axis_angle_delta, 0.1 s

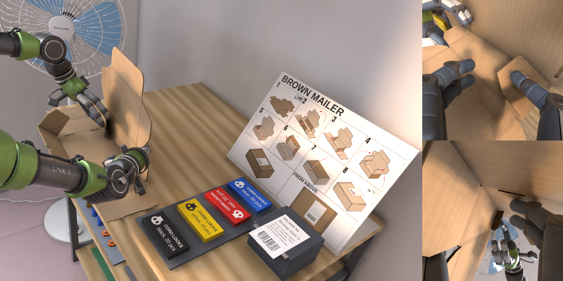R 560 -27 814, 35 78 -51, -92 19 -34, 45, tips 0 -32 146, 12 31 146, -12 30 147. L 565 118 851, 32 -75 -58, 23 66 -72, 46, tips 0 32 145, 12 -31 146, -12 -31 146. Base. Camera 146 -711 1433, 61 57 -56, 74 -65 15

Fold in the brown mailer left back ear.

right position: -0.2 0.0 -0.8; rotation: -0.76 -0.64 -0.04 1.0; gripper: 4.9; thumb: 0.0 0.3 0.0; index: 0.0 1.3 0.4; middle: 0.0 0.0 0.0
left position: 1.1 -1.0 -0.1; rotation: -0.17 -0.98 0.02 1.9; gripper: 4.5; thumb: 0.0 0.0 0.0; index: 0.0 0.0 0.0; middle: 0.0 0.0 0.0
